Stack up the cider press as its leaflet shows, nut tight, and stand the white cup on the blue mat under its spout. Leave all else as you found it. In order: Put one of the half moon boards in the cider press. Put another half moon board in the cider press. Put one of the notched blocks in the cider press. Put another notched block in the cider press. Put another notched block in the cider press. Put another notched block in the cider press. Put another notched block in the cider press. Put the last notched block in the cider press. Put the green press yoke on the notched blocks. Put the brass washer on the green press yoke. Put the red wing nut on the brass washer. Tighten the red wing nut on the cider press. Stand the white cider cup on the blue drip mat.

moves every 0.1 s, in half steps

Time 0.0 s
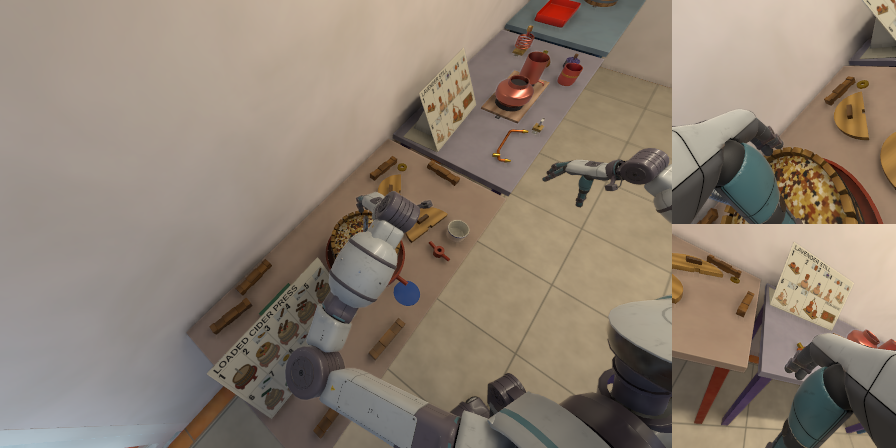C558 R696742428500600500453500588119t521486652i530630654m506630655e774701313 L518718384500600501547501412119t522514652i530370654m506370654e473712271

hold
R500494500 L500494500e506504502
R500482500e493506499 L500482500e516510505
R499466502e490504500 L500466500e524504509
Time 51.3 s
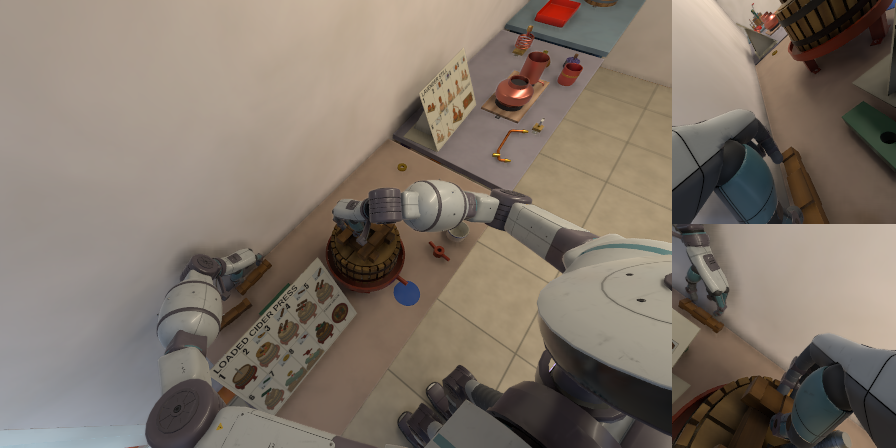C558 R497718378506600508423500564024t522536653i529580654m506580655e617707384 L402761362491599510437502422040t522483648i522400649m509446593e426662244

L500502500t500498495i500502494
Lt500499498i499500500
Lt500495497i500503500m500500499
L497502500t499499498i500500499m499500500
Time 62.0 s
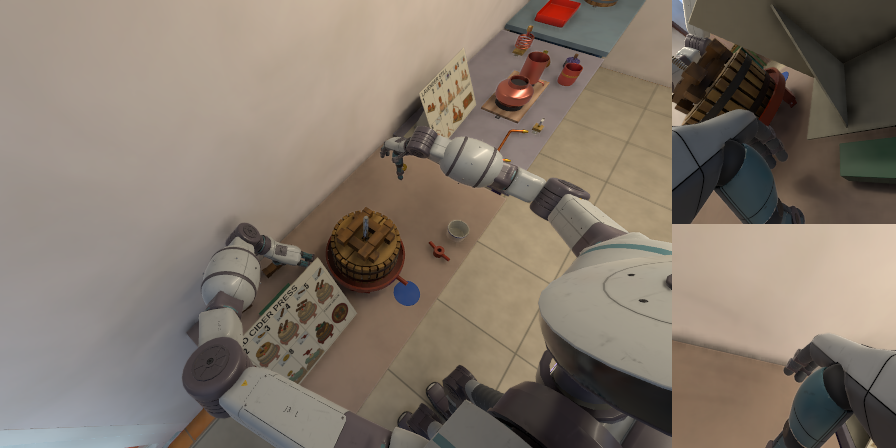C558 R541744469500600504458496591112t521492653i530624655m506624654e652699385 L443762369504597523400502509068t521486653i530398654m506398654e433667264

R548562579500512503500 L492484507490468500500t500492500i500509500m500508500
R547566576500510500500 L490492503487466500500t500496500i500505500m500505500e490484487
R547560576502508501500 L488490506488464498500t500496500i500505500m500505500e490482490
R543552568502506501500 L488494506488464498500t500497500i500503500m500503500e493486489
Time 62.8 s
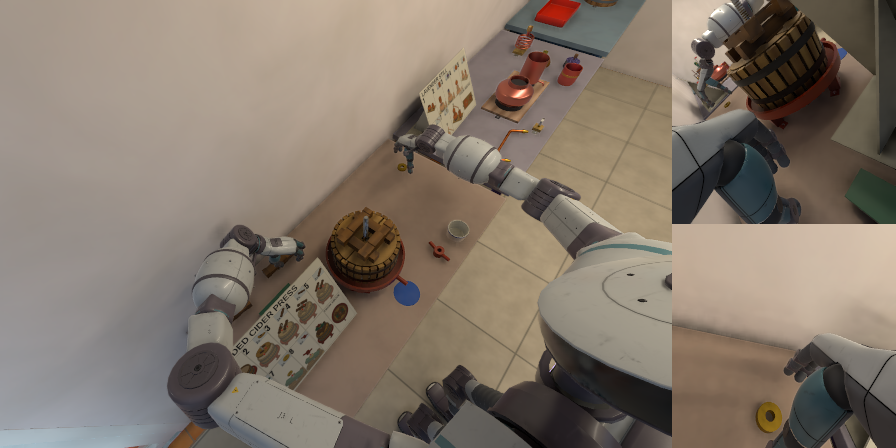C558 R559765496498600504466496594112t521492653i530624655m506624654e647700385 L438759371499600505411501455046t522475653i530409655m506408654e430661260

L488500503491466495500e495492491
L486498504491464495500i500499500e495490491
L488502503491464493500e495494491
L485498506492464494500
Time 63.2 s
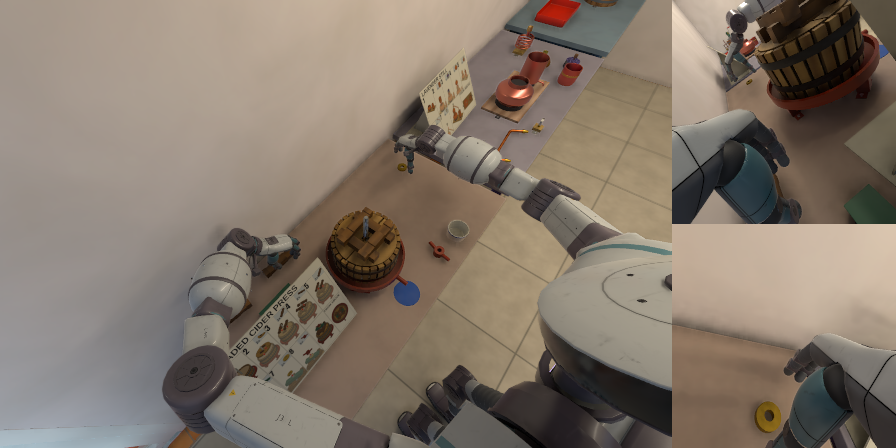C558 R559765496498600504466495594112t521492653i530624655m506624654e647700385 L436759371503600498426501433048t521476653i530408655m506408654e429660258

L485500503492464494500
L488502503493464492500
L485500503492464491500
L485500503493466489500e496490492
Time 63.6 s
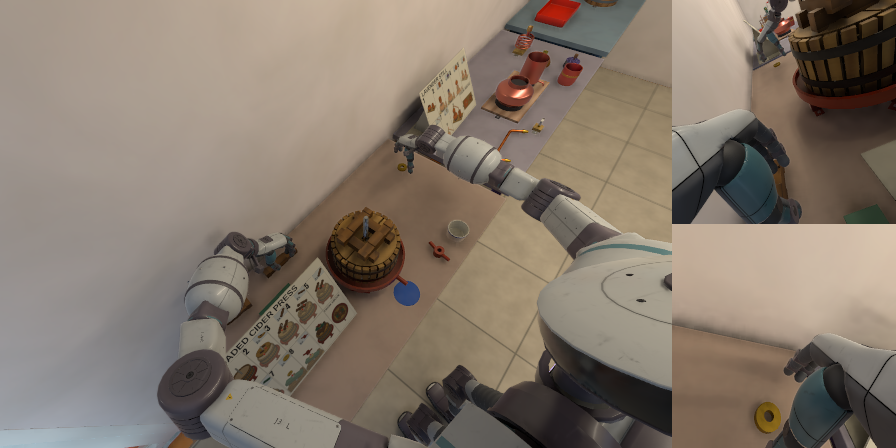C558 R559765497498600504466495594112t521492653i530624655m506624654e647700385 L433759372510599494443500418048t521476653i530408655m506408654e428659256

L483500502495466491500
L484502500496470492500
L486500502498474493500
L486500502497478495500
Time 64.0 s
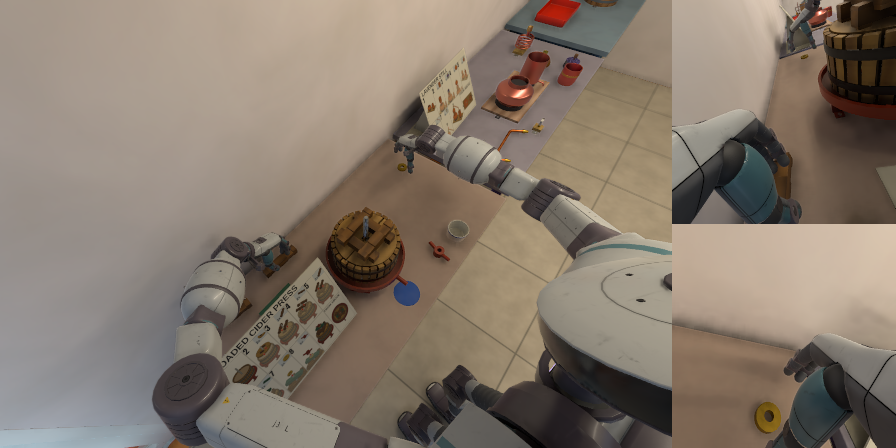C558 R559765496498600504466495594112t521492653i530624655m506624654e647700385 L430759372518598494465500406048t521476653i530408655m506408654e427657254

L485500503498484496500
hold
L497500500500498500500
hold
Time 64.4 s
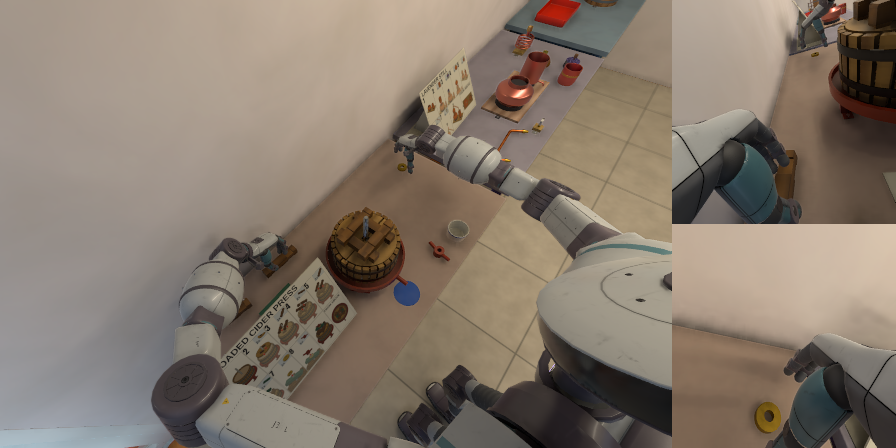C558 R559765497499600504466496594112t521492653i530624655m506624654e647700385 L428759373520598494470500405048t521476653i530408655m506408654e427657254

hold
L503500500496496502500t500498500i500502500m500501500
L506500499492490504500i500501500m500499500
L507498501485486506500t500491499i500505500m500502500
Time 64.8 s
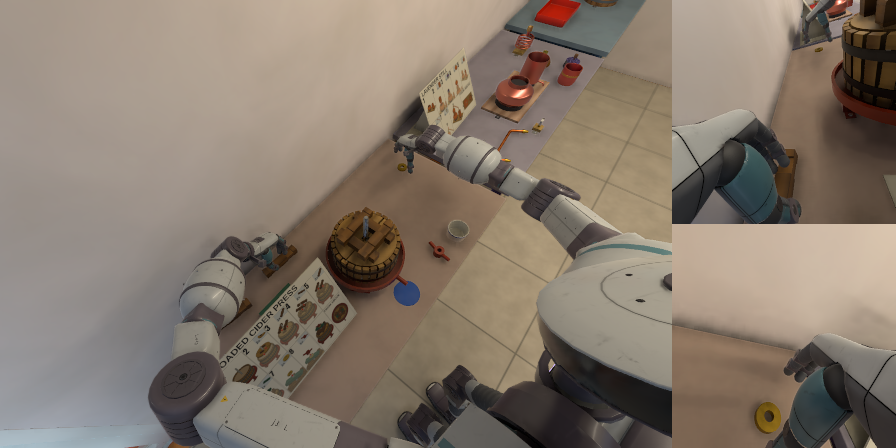C558 R559765497499600504466495594112t521492653i530624655m506624654e647700385 L429759372519598491475496403046t522475653i530409655m506408654e427654254

L507498501481480508500t500498500i500501500m500501500e504442534
L509496502480476509500t500498500i500501500m500501500
L509496502481474511500t501491498i500506499m500503499
L509500502481472511500t500501500i500501500m500501500e510452536
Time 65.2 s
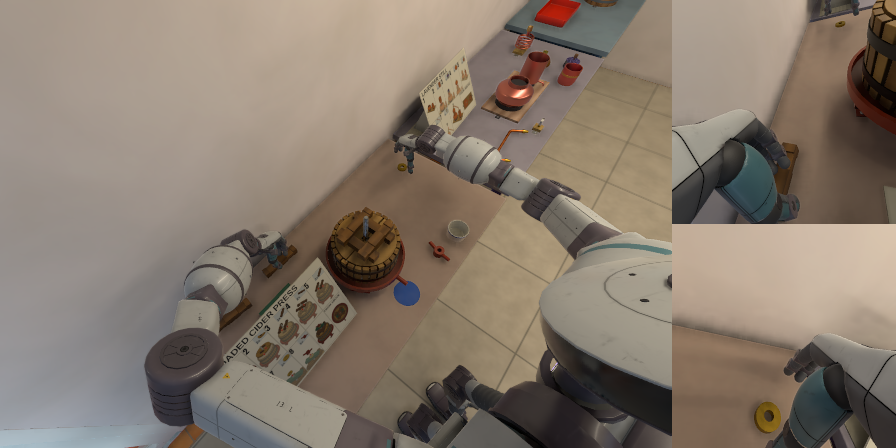C558 R559765496499600504466496594112t521492653i530624655m506624654e647700385 L431758372515597480493481402035t522467652i530414654m506411654e428642262

L505496504483470509500m500502500e511460532
L505496507487470510500m500501501e511464532
L505498507488470511500e512468527
L505498507494472511500e508478519
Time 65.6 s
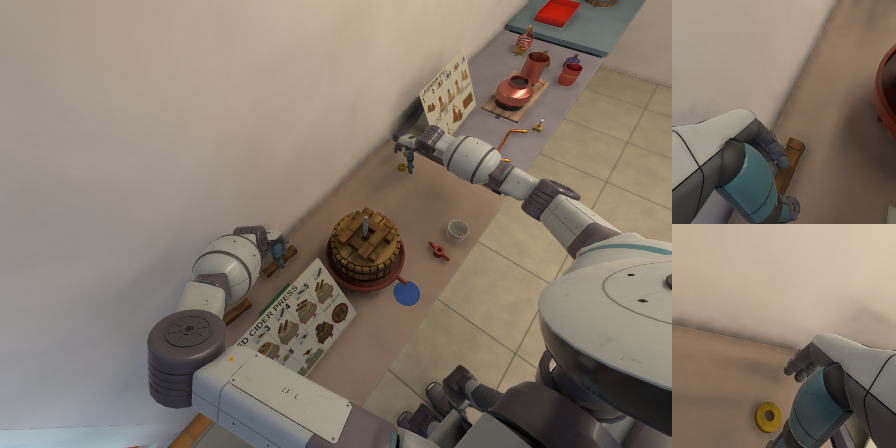C558 R559765496499600504466496594112t521492653i530624655m506624654e647700385 L432758373514596474513472405040t521472653i530412655m506412655e430635268

L501496508497472510500e506482512
L501500508501472511500e504486511
L501502511502472514500e506490512
R499498502 L501500511505472517500e504494508
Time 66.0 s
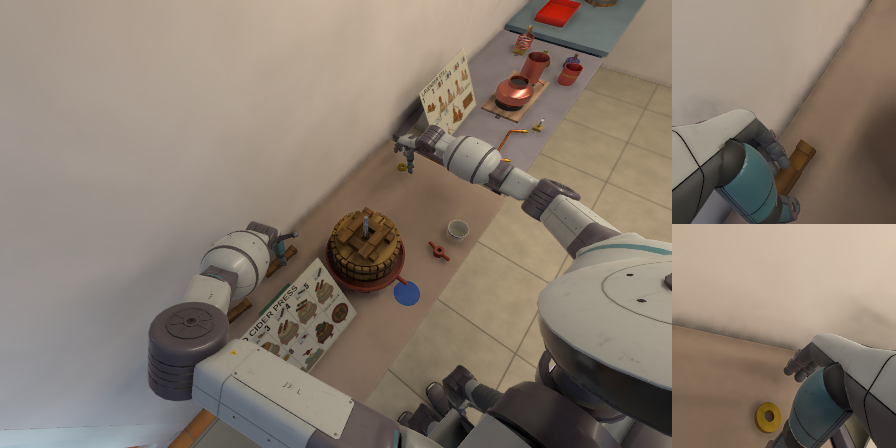C558 R559765497499600504466495594112t521492653i530624655m506624654e647700385 L432758375510597477538475411040t521472653i530412655m506412655e431632270

L501500511508470519500e502506504
L500504513510468523500e498526496
L499502514511468524500e497544495
L499504514509472525500e502540504
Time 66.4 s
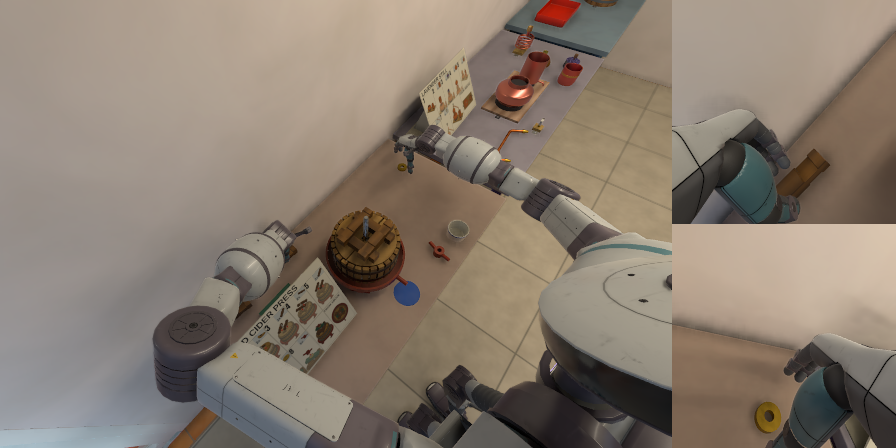C558 R559765496499600504466496594112t521492653i530624655m506624654e647700385 L431758378499599485560488421040t521472653i530412655m506412655e431636270

L498502516509474525500e509526517
L500500516508478522500e513514526
L501504511506482518500
L501502506501490511500
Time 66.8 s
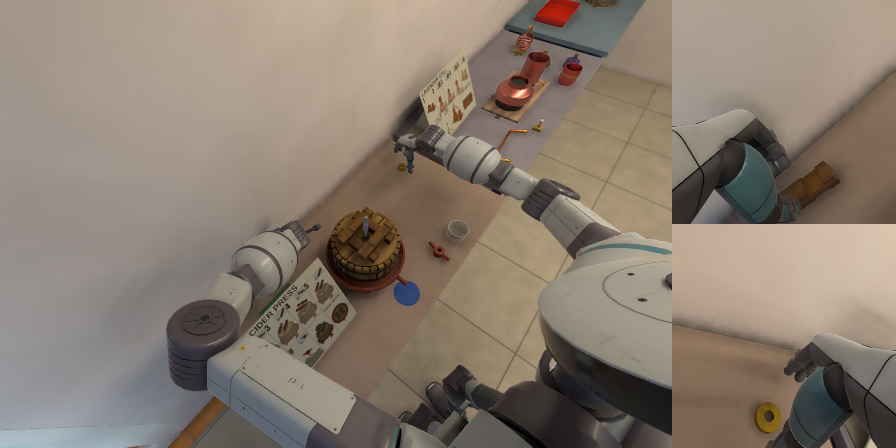C558 R559765497499600504466496594112t521492653i530624655m506624654e647700385 L431758381488599489572502430040t521472653i530412655m506412655e433640274

hold
L498500499
L500500500
hold
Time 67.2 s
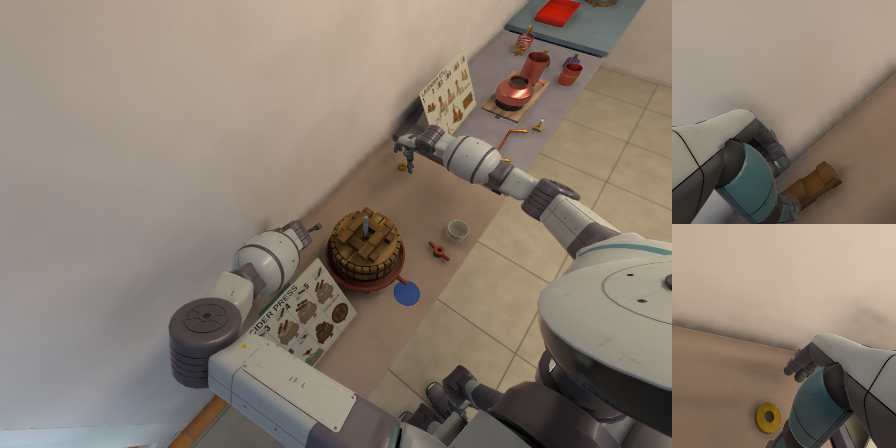C558 R559765497499600504466495594112t521492653i530624655m506624654e647700385 L431758381487598489572502431040t521472653i530412655m506412655e434641275

L502506501501500498500
L502514501502500494500
L500524500502500494500
L500532500501500496500
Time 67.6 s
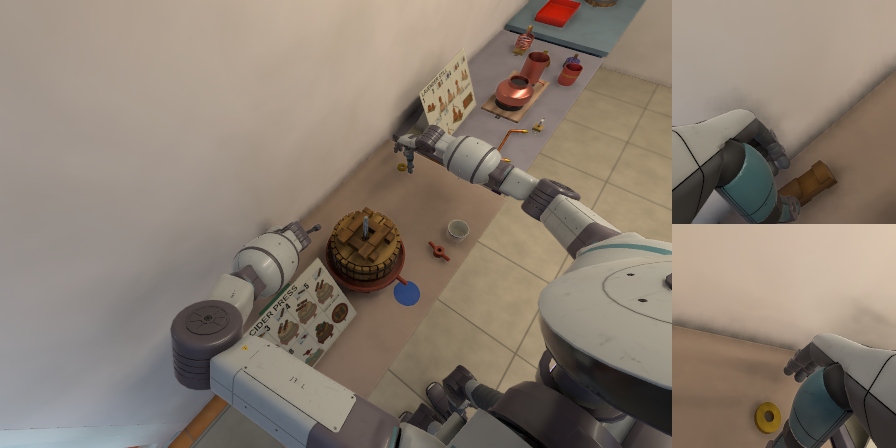C558 R559765497499600504466495594112t521492653i530624655m506624654e647700385 L431762382490599490572500431040t521472653i530412655m506412655e434643275

L501540498
L500540500e507524508
L500534500e505524504
L500522500e502526497
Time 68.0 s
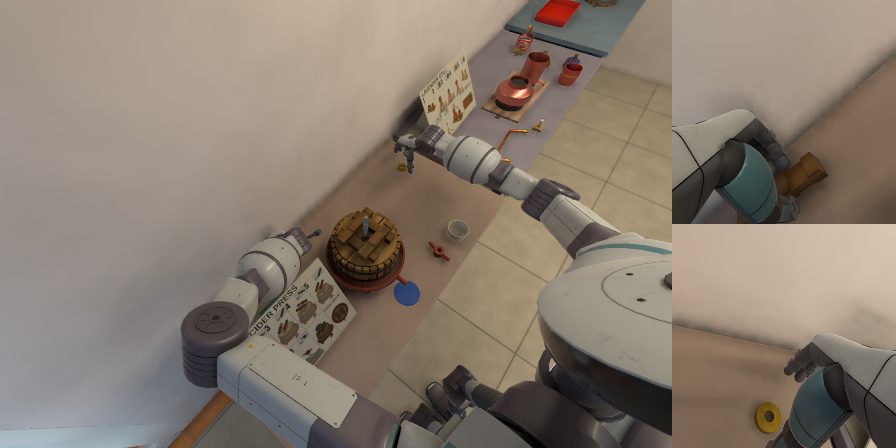C558 R559765497499600504466496594112t521492653i530624655m506624654e647700385 L431769382490599489572500431040t521472653i530412655m506412655e435648276

L500512500
hold
hold
Lt500498500i500502500m500502500
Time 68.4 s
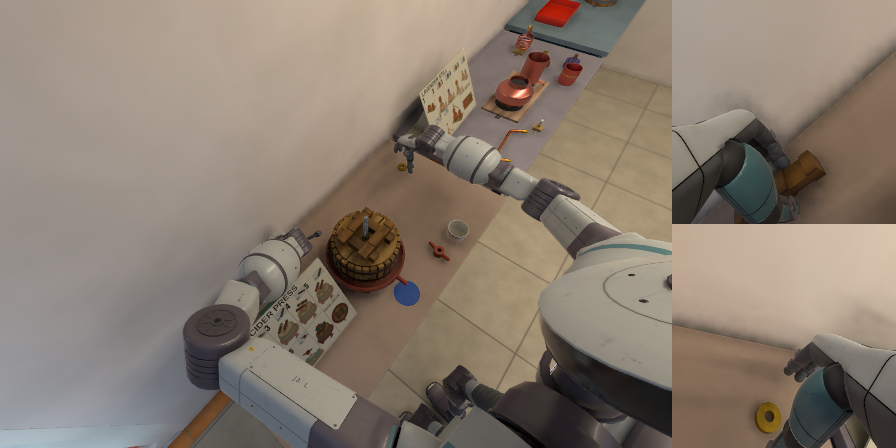C558 R559765497499600504466496594112t521492653i530624655m506624654e647700385 L431771382490599490572500431040t521472653i530412655m506412655e435651275

Lt500494500i500505500m500506500
Lt500491500i500508500m500509500
Lt500490500i500510500m500505500
Lt500496500i500505500m500499500
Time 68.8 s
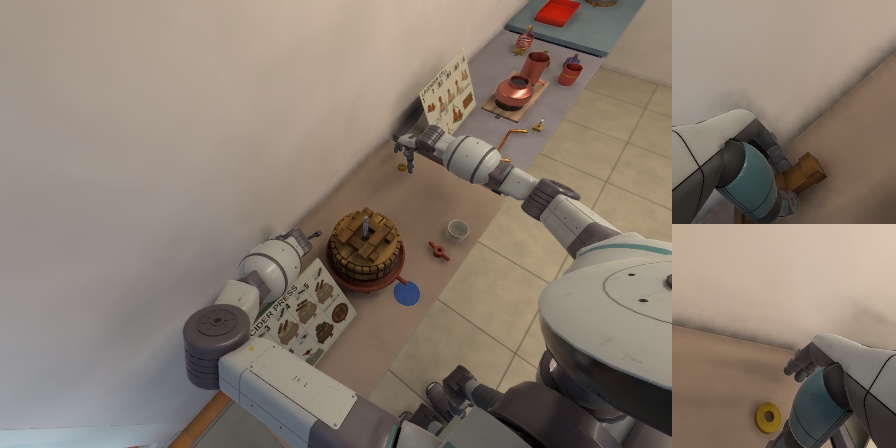C558 R559765497499600504466496594112t521492653i530624655m506624654e647700385 L431770382490599490572500431027t521466654i530419655m506418655e435651275

Lt500495499i500503499m500503499
Lt502483494i500510496m500508497
Lt503471490i500518494m500512496
Lt504468488i499521493m500512496
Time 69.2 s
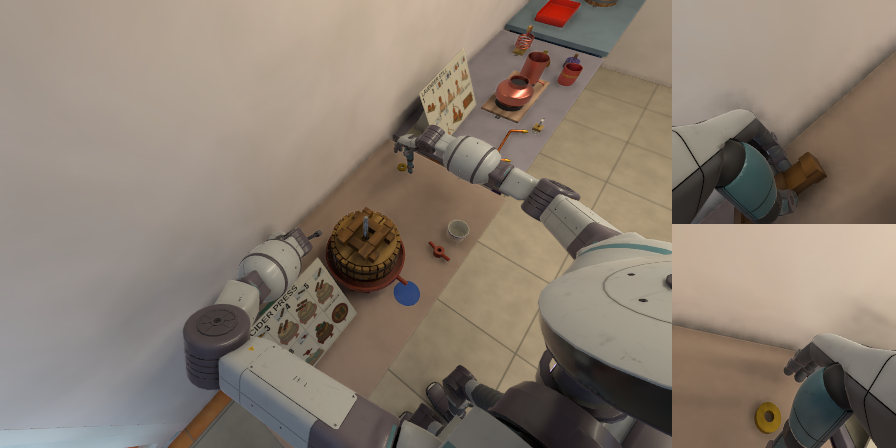C558 R559765497499600504466496594112t521492653i530624655m506624654e647700385 L431771382490599490572500431024t522464653i530420654m506419654e435651275

Lt503468489i499521493m501512496
hold
hold
hold
Rm500499500
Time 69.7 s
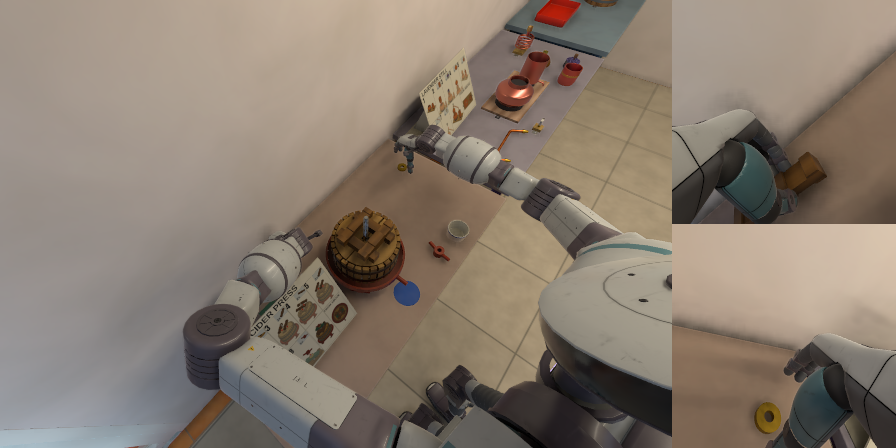C558 R559765497499600504466496594112t521492653i530624655m506624654e647700385 L431770382490599490572500431024t522464653i530420654m506420655e435651275

Rt500499500i498501500m500482498
Rt500497499i495503499m501449481
Rt500495499i493504499m502436453
Ri494503499m502454446
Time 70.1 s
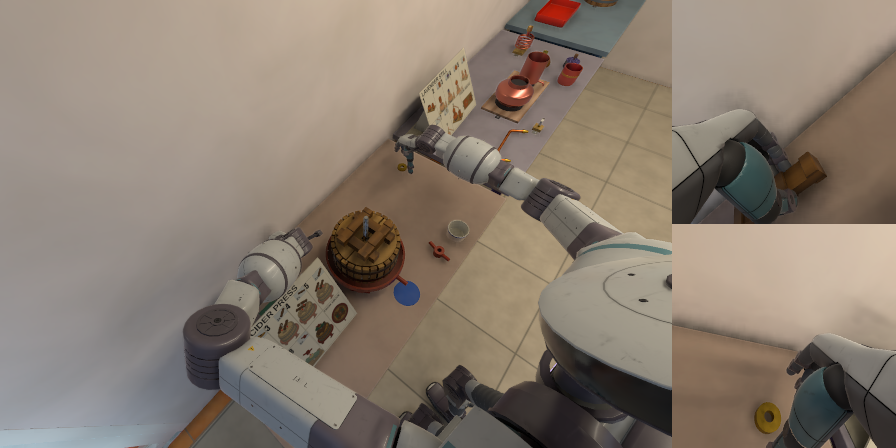C558 R559765497499600504466496594091t521489653i525628654m507573634e647700385 L431770382490599490572500431024t522464653i530420654m506420655e435651275

Ri497502499m502481460
Rm501496482
hold
hold
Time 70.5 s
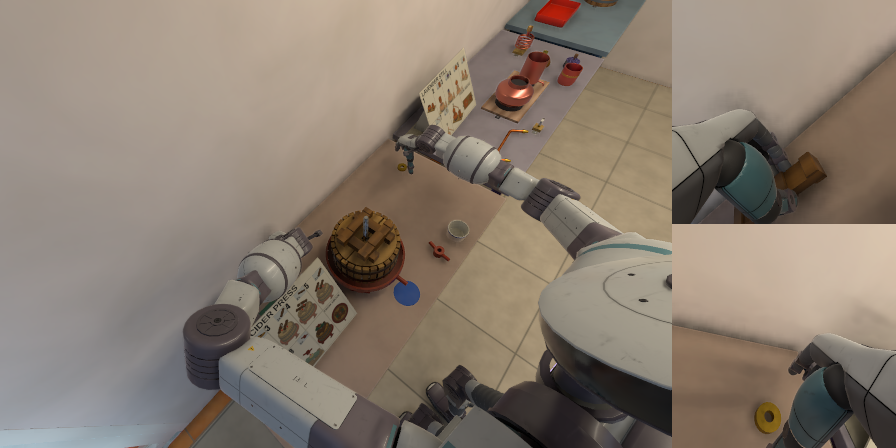C558 R559765497499600504466496594085t521487652i522630653m508555594e647700385 L431770382490599490572500431024t522464653i530420654m506420655e435651275

L502480494
L506456489500502500500
L508432483500506500500t503470489i500520493e480450471
Rt500506501i499498500 L513420477500510500500e477440464
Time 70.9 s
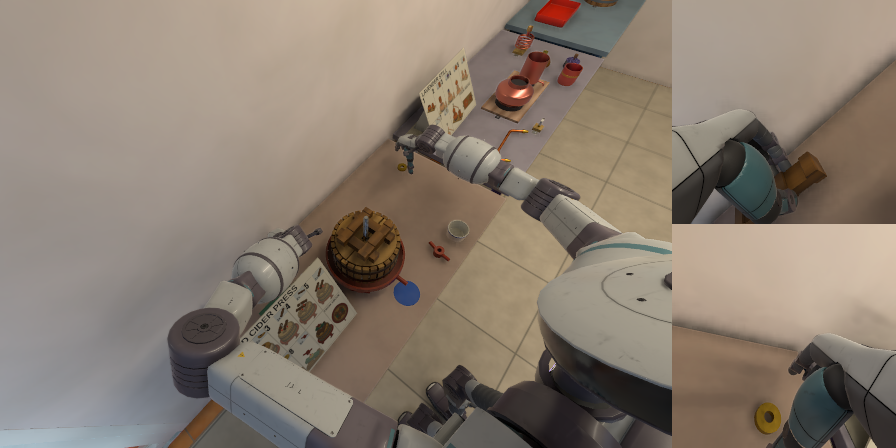C558 R559765497499600504466496594085t521487652i522630653m508554593e647700385 L432760379490599490570500429024t522464653i530420654m506419655e432645272

Rt500509501i499495501 L516406477500516500500e476432456
Rt500511501i499493502 L519396476498520499500e477426449
Rt500511500i500491501 L521394476498524499500e479424445
Rt500511500i500489501 L526396477498530499500e484426446
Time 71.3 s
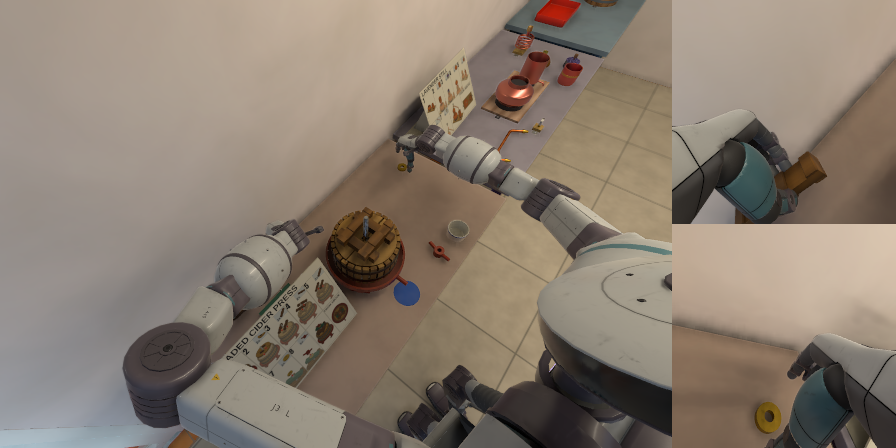C558 R559765497498600504466496594066t521501653i521619655m508554593e647700385 L437739374488599492558501418024t522464653i530420654m506419655e428631261

Rt500511500i500489500 L532396482497534498500e490426454
Rt500510499i500490500 L538396487496536499500e495426458
Rt500510494i500490499 L548402494496538499500e501432470
Rt502511486i501490494 L559406503496538499500e506434482
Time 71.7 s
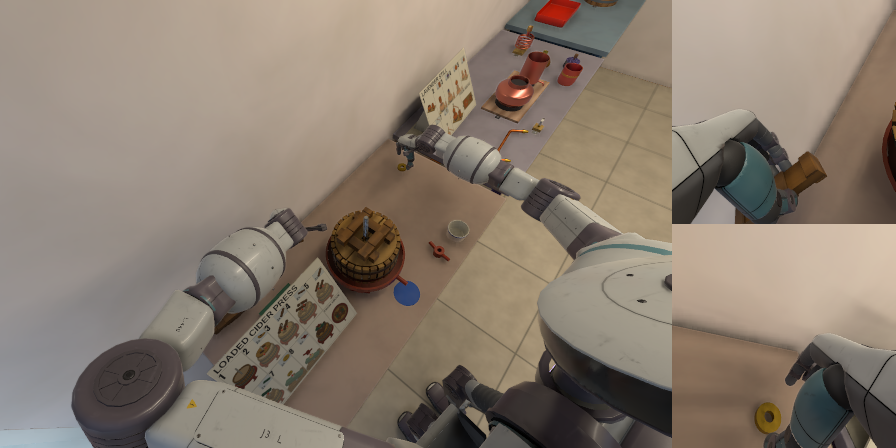C558 R559765497498600504466496594045t522515650i521606654m508554593e647700385 L445718372486599494534499406024t522464653i530420654m506419655e426616252

Rt501505492i502490488 L570418515496536499500e513440503
Ri501495491 L578426524494534501500e518446519
Rt500502496i501496492 L588440531494530501500e523454536
Rt501505492i501497495 L592446535497528500500e526458544
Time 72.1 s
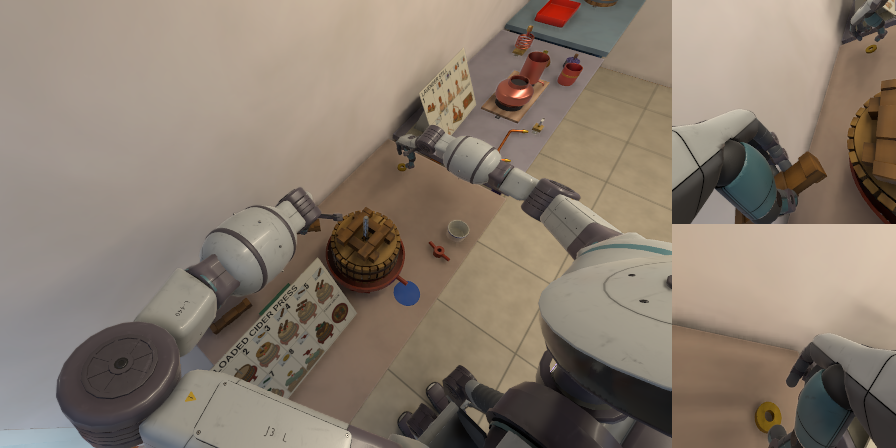C558 R559765497499600504466496594035t523520641i523596642m508554593e647700385 L462703377483598495511497401024t522464653i530420654m506419655e430604255

Rt500502496i501498497 L593448538500528497500e523466539
Rt500500499i500500499 L591452534499528494500e521472535
L590450531502528491500e519474531
L591446526505530491500e517476524
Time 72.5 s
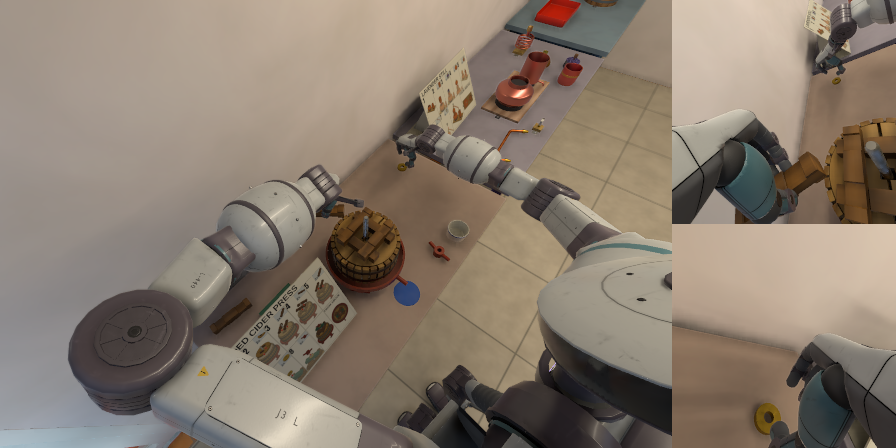C558 R559765497498600504466495594033t523521638i524595640m508554593e647700385 L482693384486599499490497401024t522464653i530420654m506419655e435597263

L595456519503534490500e513490523
L600462515503536490500e513494526
L604480511502536494500e514502534
L606498505502534497500e518504542
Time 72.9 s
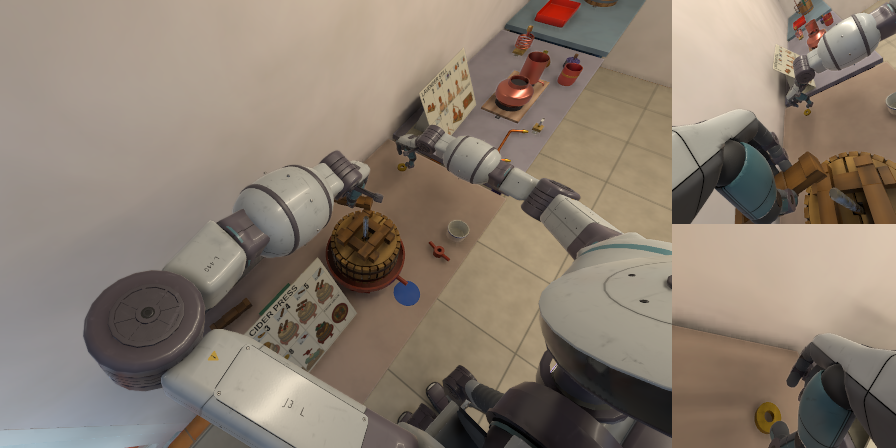C558 R559765496499600504466496594033t523521638i523595640m508554593e647700385 L504687386490599503465500407024t522464653i530420654m506419655e438595269

L607514498503534500500e519508543
L600526493502534504500e521512547
L581540485502532504500e518518542
L556550481502528504500
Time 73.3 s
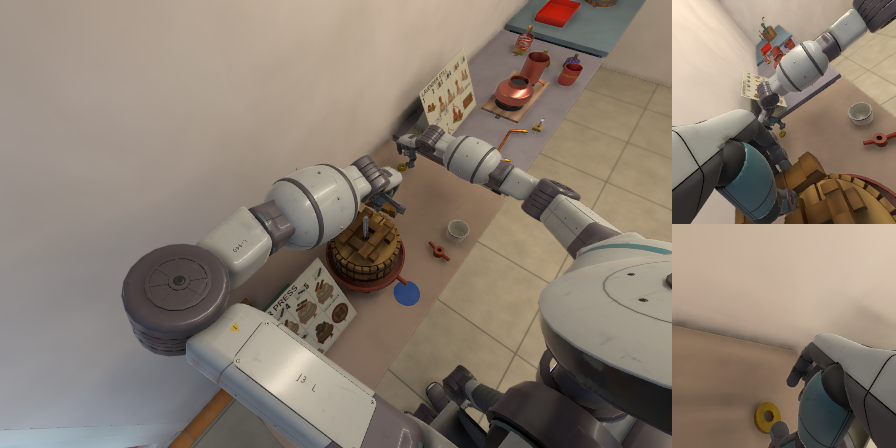C558 R559765497498600504466496594033t523521638i523595640m508554593e647700385 L522692385489599507446500416024t522464653i530420654m506419655e442597279

L526558474502522501500
L502562468500514500500
L486552473501508498500e483528486
L486538479e487518487
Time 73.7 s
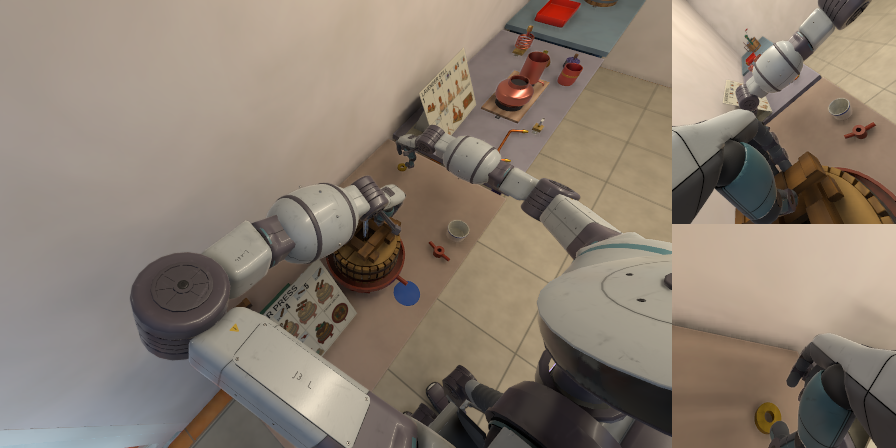C558 R559765497499600504466495594033t523521638i523595640m508554593e647700385 L523705379489599509436500423024t522464653i530420654m506419655e440605279

L492520488e492510491
Le495508496
hold
L500500500499500502500
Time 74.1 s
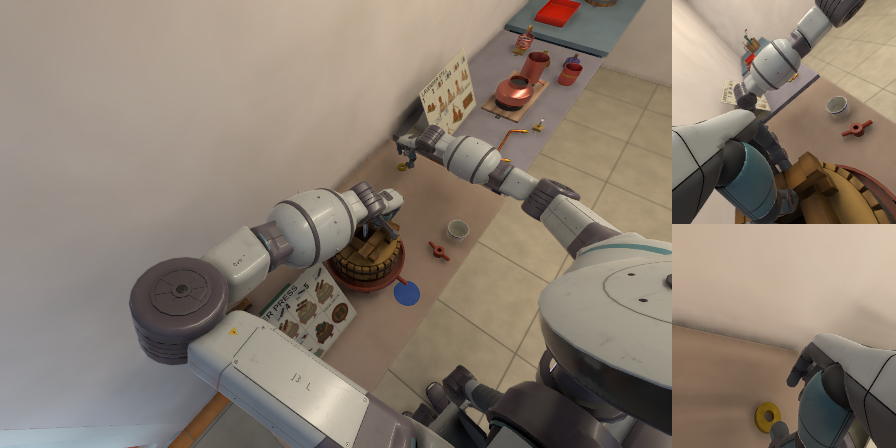C558 R559765497499600504466496594033t523521638i523595640m508554593e647700385 L523707378489599509436500423024t522464653i530420654m506419655e439606278

hold
hold
L496500502502498501500
L493502505506498502500
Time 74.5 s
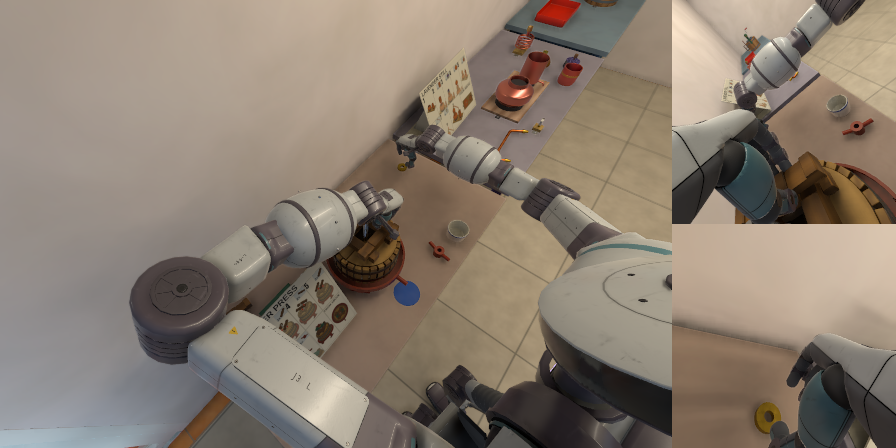C558 R559765497499600504466495594033t523521638i523595640m508554593e647700385 L522707378488599509436500423024t522464653i530420654m506419655e439606278

L492504504506498502500t504471490
L492506504505498504500
L495508503503498502500
L499512502
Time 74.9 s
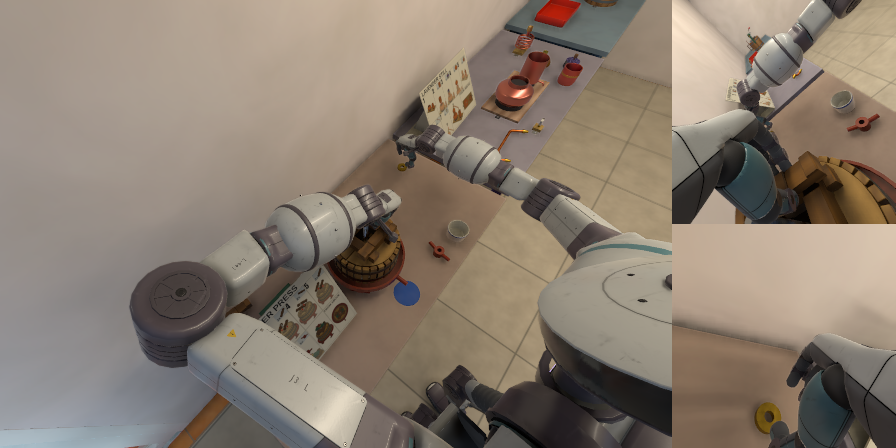C558 R559765497499600504466496594033t523521638i523595640m508554593e647700385 L521708379487598513437501422024t522464653i530420654m506420655e438608278

L500514500
L500514500
L500514500
L500512500
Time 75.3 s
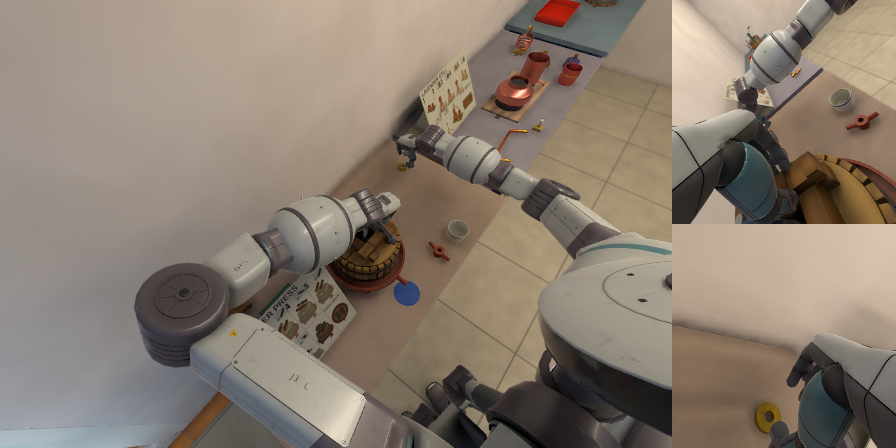C558 R559765497499600504466496594033t523521638i523595640m508554593e647700385 L521711379487598513437501422024t522464653i530420654m506420655e438611278

hold
L500504500
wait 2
Lt501485496i499510497m500506498
Lt500501500i500501500m500501500
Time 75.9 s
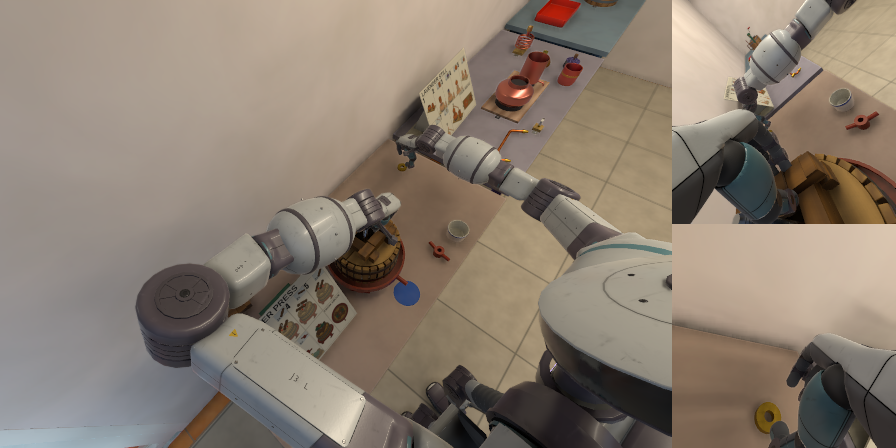C558 R559765497499600504466496594033t523521638i523595640m508554593e647700385 L521712379487598513437502422025t522465653i530420654m506419655e438612278

Li500499500m500499500
hold
Lt500499500i500498500m500499500
Lt501500500m500499500
Lt500504500i500494500m500494500
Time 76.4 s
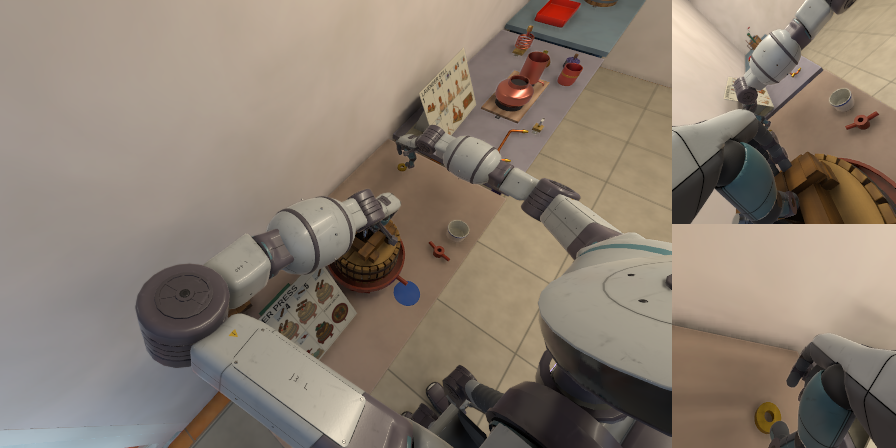C558 R559765497499600504466496594033t523521638i523595640m508554593e647700385 L521712379487598513437502422029t522467653i530419654m506417655e438612278

Lt500506499i500491500m500493499
Lt499505500i500491501m500495500
Lt500502500i500492501m500499500
Li499494501
